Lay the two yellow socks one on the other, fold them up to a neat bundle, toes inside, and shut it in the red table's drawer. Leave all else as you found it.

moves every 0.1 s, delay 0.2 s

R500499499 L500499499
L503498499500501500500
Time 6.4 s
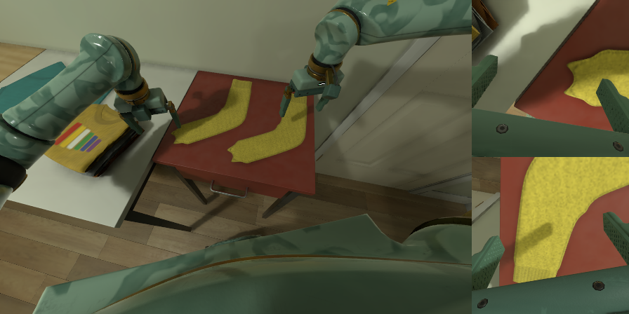C562 R550592336500600501402500480110e607514298 L440601327501600500598499520110e394561272 E489562

L514495500501505499500e503494505
R500500500 L533490499502513497500e508486512
L551484496503521496500e513476519
L564481489504528497500e519467524
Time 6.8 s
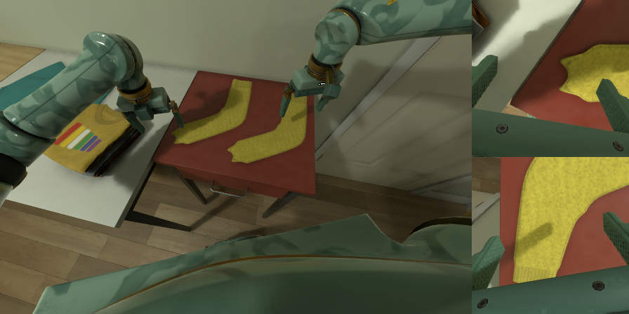C562 R550592336500600501402500480110e607514298 L444600327502600501599498515110e394560273 E489562

L568482481503532498500e523458525
L563487473502534499500e526451523
L552493468502533501500e526448518
L537499468501530503500e526449513
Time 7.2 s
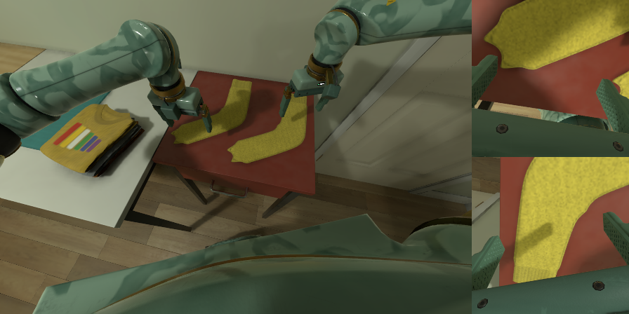C562 R549592336500600501402500480110e607514298 L470593321506600504596495473110e402547282 E489562

L522503472500525505500e525454508
L511505478499519505500e519461503
L504504484499513504500e515473501
L500502491499507502500e508486500
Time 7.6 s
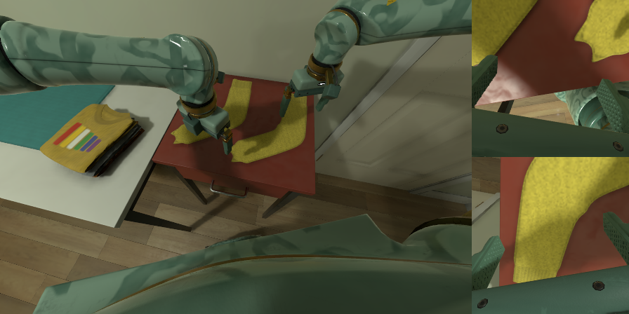C562 R549592336500600501402500480110e607514298 L484594309502600504578501437110e413526288 E489562

Le501493499
hold
hold
hold
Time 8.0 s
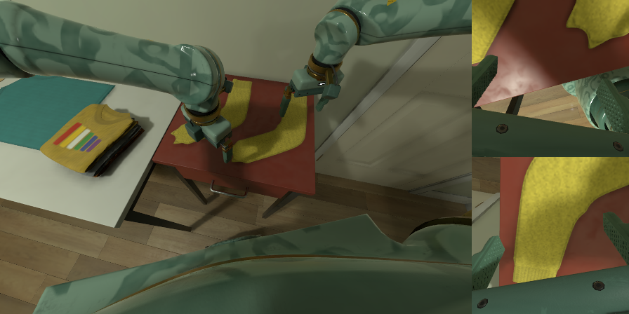C562 R549592336500600501402500480110e607514298 L484595306499600503572502430110e417519288 E489562

hold
B502501496
B505504485
B509508472
B514511459
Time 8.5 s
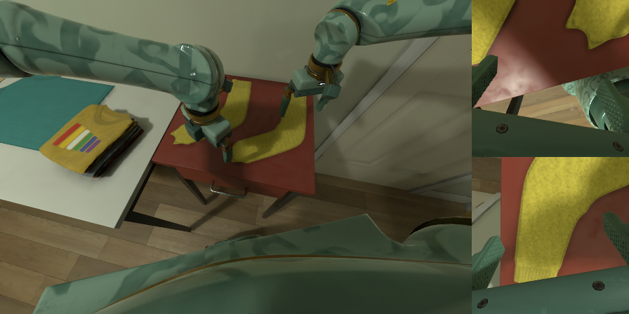C562 R549592336500600501402500480110e607514298 L484595306499600503572502431110e417518288 E489562

B518513450
L501500500 B520514444
B520515441
B520515441
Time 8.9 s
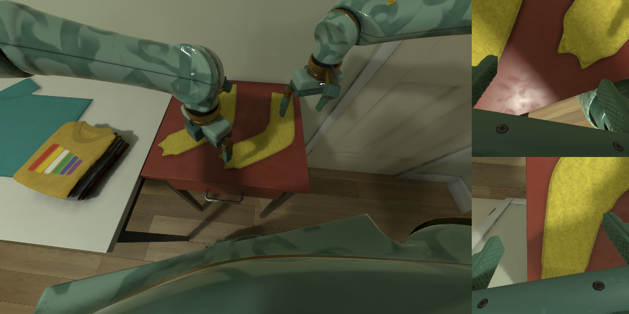C562 R550592336500600501402500480110e606514299 L484595306499600503572502431110e416518285 E489562

B519514445
B517512453
B513510463
B508507475
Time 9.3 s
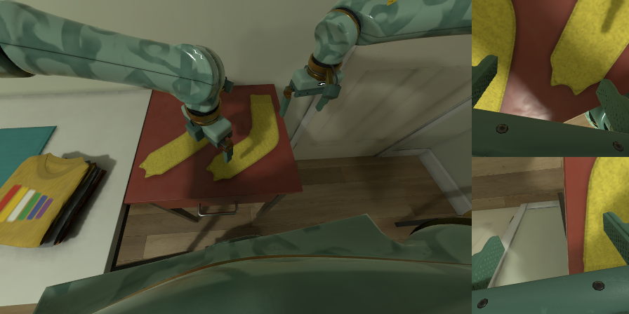C562 R550592336500600501402500480110e606514299 L484595306499600503572502431110e417518286 E489562

B504503489
hold
hold
hold
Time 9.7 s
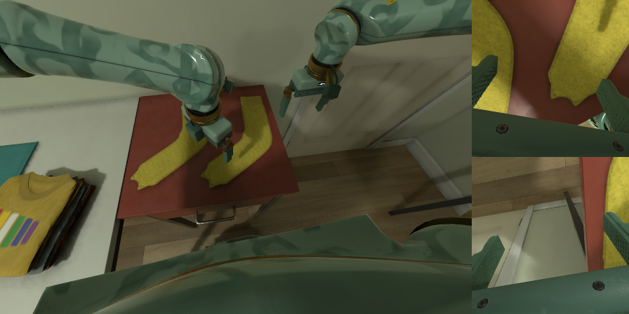C562 R549592336500600501402500480110e607514298 L484595306499600503572502431110e417518288 E489562

hold
E506496
E523486
E542474
E548470
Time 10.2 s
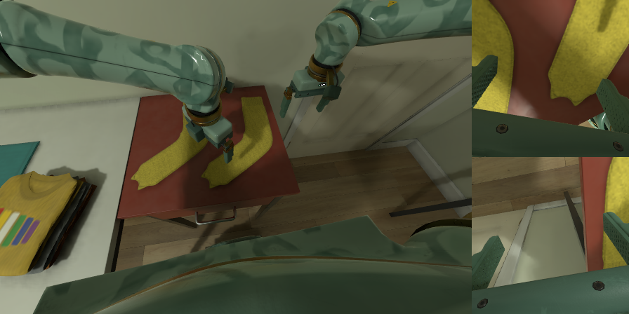C561 R551592335500600501402500482110e608514297 L485595306499600503571502430110e418519289 E489562

E536477
hold
hold
hold
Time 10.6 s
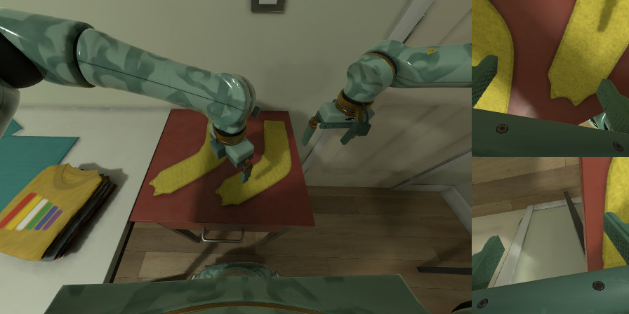C555 R568594323500600501400500499110e617517275 L498597305500600503558502419110e429521301 E499555

hold
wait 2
R496498503502500500495 L500498498500500500495
R491497508503501500481 L500496495500501500481
R484495514506502500500 L501493492500502500500
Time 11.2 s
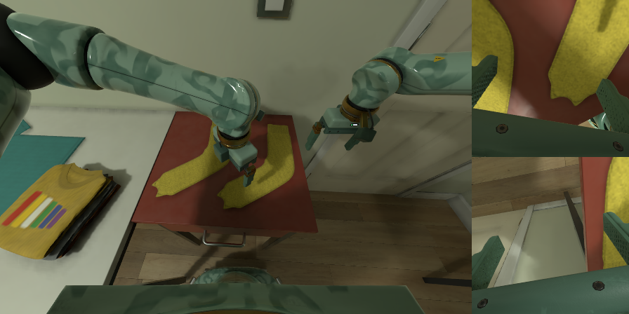C555 R569595322500600501400500500110e618517273 L499597305500600503557502418110e430521302 E500555

R478493520509502499482 L501491489499502500482
R472494525511502499500 L502491485499503500500
R468496529512503499481 L502493483499503500481
R467500531513504500500 L502497483499503500500
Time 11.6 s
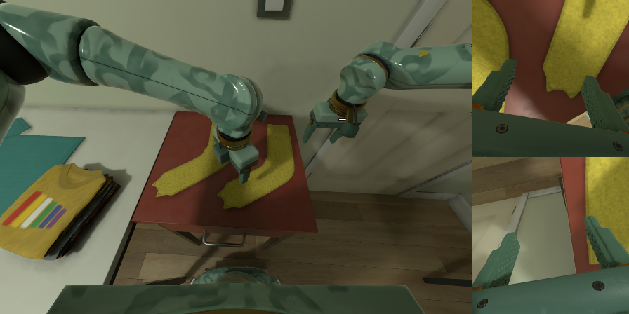C555 R562593329501599511400501503073e614516277 L500594302500600502555502416073e430519301 E500555

R468504530513503500488 L502501483499503500488
R471506527512503500500 L502504485499503500500
R475507523510502500494 L501506487499503500494
R482506516508502500500 L501505490
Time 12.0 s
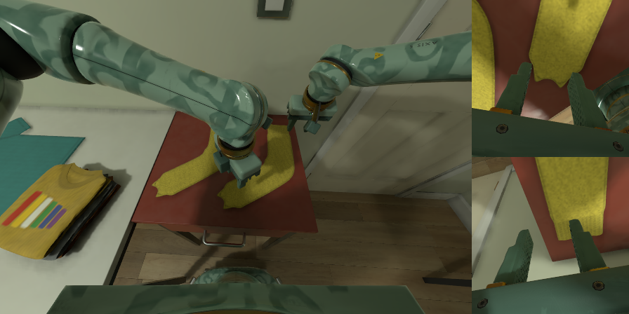C555 R548593342503596528400501508042e604516286 L501594295500600501551501414042e431517301 E500555

R488504510506501500500 L501503494500501500500
R494502505 L501501497500501500500
L500500498
hold
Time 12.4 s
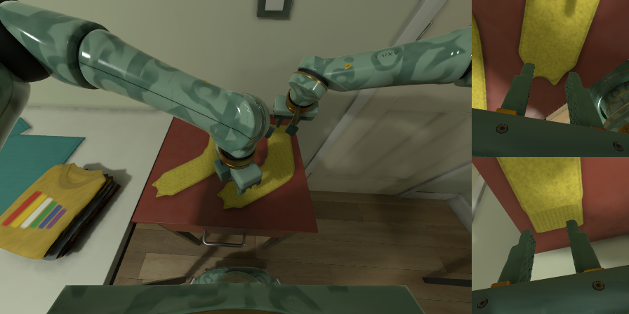C555 R541596348504593537401500510036e596518292 L501596291500600501548501412036e433518301 E500555

R501499499
hold
hold
R500499499 L500500500
R501498499
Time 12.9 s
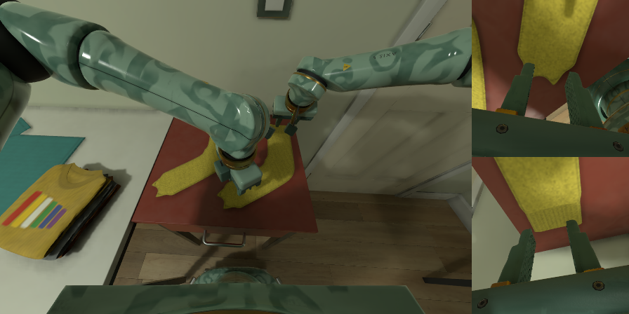C555 R541596349503593537400500510036e596518292 L501596291500600500548500412036e433518301 E500555

hold
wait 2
R499504500 L500504499
R499509500 L500509500
R500516500 L499517501
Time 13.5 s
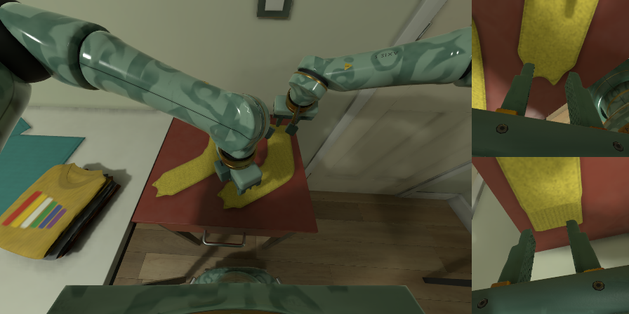C555 R542595349503593537400500510036e596518292 L501596291500600500548500412036e433518301 E500555

R500520501 L499523501
R499521501 L499524501
R499519500 L500521500
R500515500 L500516499
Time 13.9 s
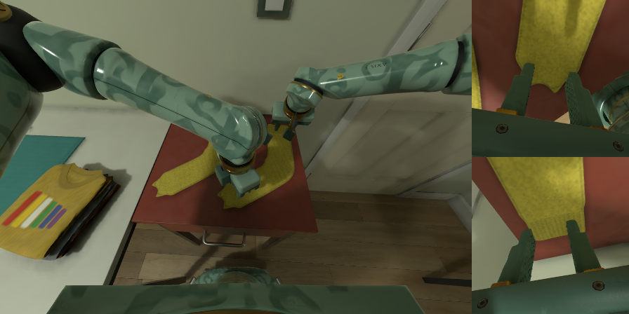C555 R541602349504593537400500510036e595522293 L501602292500600500548500412036e433523302 E500555

R500512499 L500511499
R500508500 L500507500
R500505499 L500504500
L500502499
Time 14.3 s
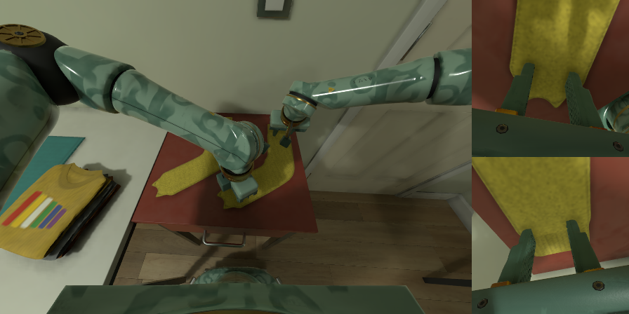C555 R541609349504593537400500510036e594526294 L501610292500600500548500412036e434528303 E500555

hold
R500499500
hold
hold
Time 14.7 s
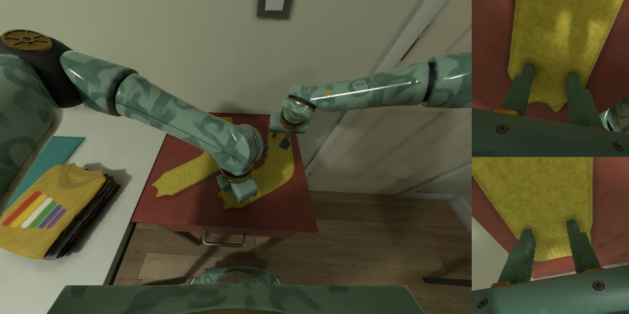C555 R541610349503593537401500510036e594527295 L501611292500600500548500412036e434529303 E500555

R500501499 L500501500
R500502499 L499502500
hold
hold
hold
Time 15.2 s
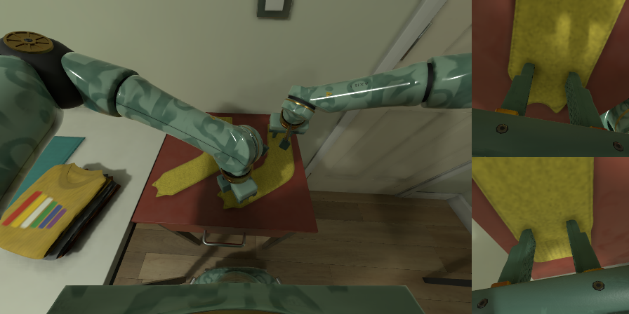C555 R541611349503593537401500510036e594527295 L501612292500600500548500412036e434530303 E500555

R500502500 L500502499
R500503500 L500503499
hold
L500502500
hold
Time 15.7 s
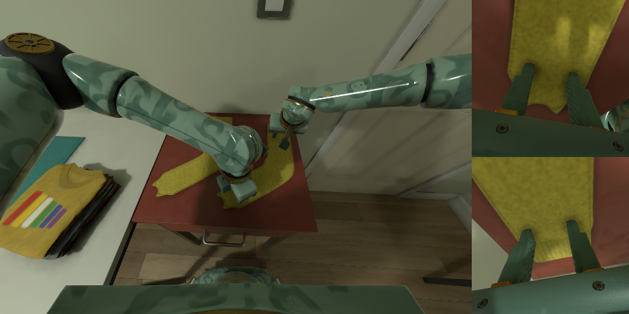C555 R541611350503593538401500510036e594527295 L501612292500600500548500412036e434530304 E500555

hold
R500503499500500500492 L500502500500500500492
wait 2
R500503500499500500497 L500503500500500500497
hold
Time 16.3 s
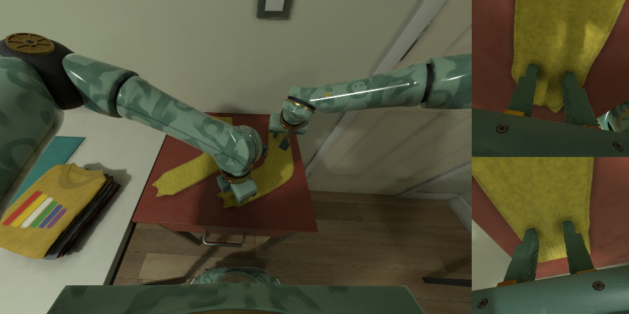C555 R541611349503592538401500510028e594527295 L501612292500600500548500412028e434530304 E500555

hold
hold
R501503500500500500493 L500502500500500500493
hold
hold
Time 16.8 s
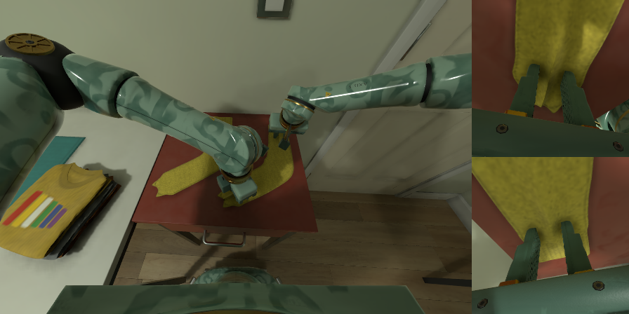C555 R541611350503593537400500510025e594527295 L501612292500600500548500412025e434530304 E500555

hold
R501503500500500499491 L500502500500500501491
hold
hold
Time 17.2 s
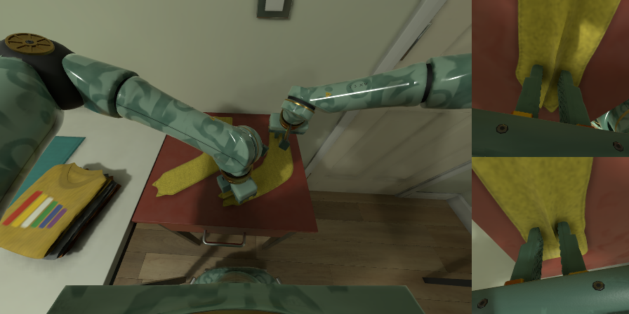C555 R541611350503593538400500510010e594527295 L501612292501600501548500412010e434530304 E500555

hold
R500503500499500500495 L500502500500500500495
R500503500499500500495 L500502500500500500495
hold
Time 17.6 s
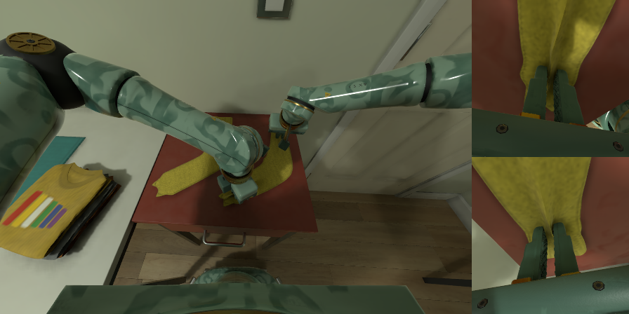C555 R541611350504593538400500510003e594527295 L501612292500600501548501412004e435530304 E500555

hold
hold
R501503500500500500490 L500502500499500500490
hold
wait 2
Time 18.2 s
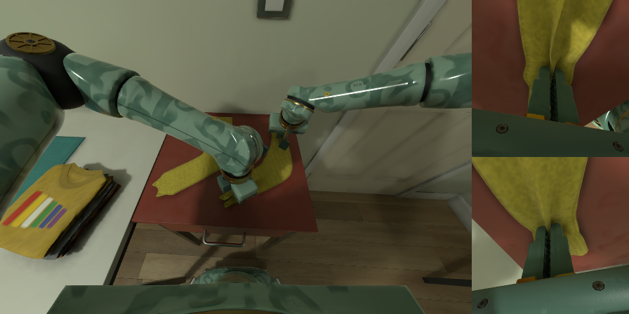C555 R541611350504593537400500510003e594527295 L501612292500600500548500412004e435530304 E500555

hold
R500502500
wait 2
L499501500
R500498500 L499497500
R499493500 L498492500
R497484501 L497484500
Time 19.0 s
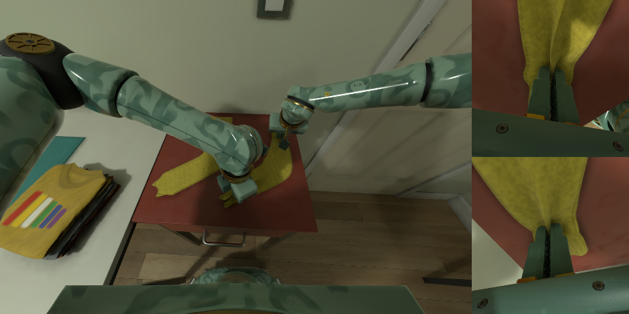C555 R541611349504593537400500510003e594527295 L501612292500600500548500412004e434530304 E500555

R495476501 L495477500
R491472501 L492473501
R486473502 L488473502500499500500
R478478504 L481478502
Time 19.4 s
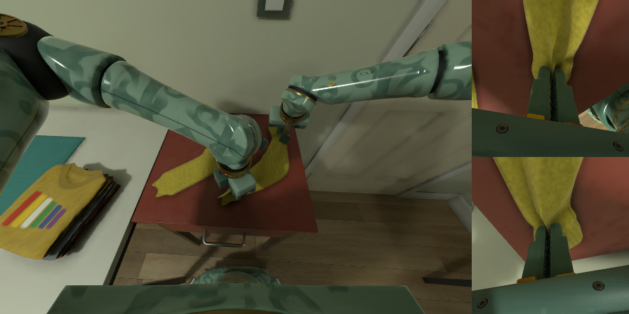C555 R540603350504593537400500510003e593524294 L499605292500600500548500412004e432525303 E500555

R471485505500499500500 L474485503500499500500
R463493506500498500500 L466493504500498500500
R458499507 L461499505e460504489
R455502508501498500500 L459502505500498501500
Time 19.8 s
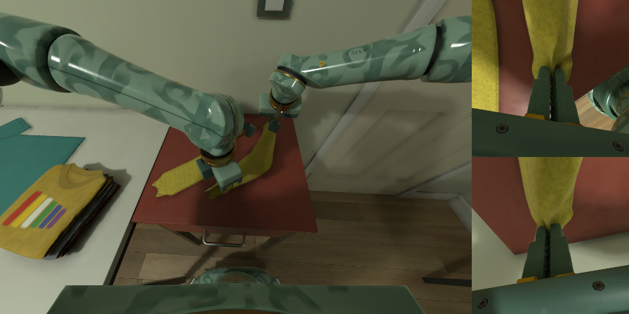C555 R529595352504593537400500509003e587519296 L490596294501600500549500413004e423519300 E500555

R454502508501497500500 L459503504500498501500
R455502508 L459502504500498501500
R456502507500498501500 L460502504500498500500
R460501507501498501500 L463502504500498500500
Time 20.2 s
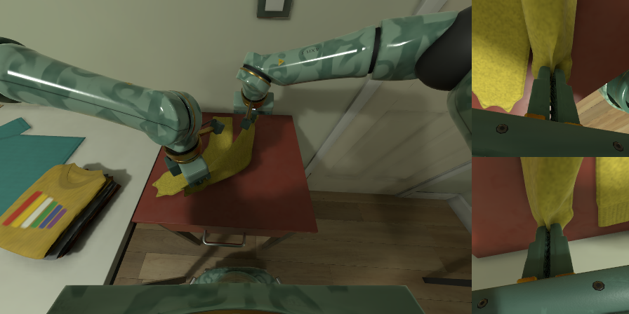C555 R511596355503593537400501506003e571521301 L473597296500600500552500414004e406521294 E500555

R466501505501498500500 L469502503500498501500
R476500504 L478501503500498501500
R484500502 L486500501
R492500501500499501500 L493500500
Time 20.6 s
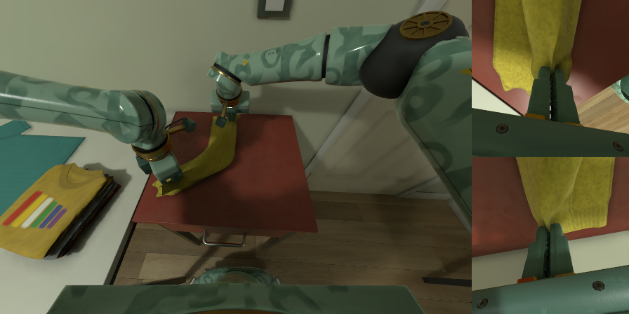C555 R495597358502593537400501503003e555525302 L458598298500600500554500416004e391523286 E500555

hold
hold
hold
hold
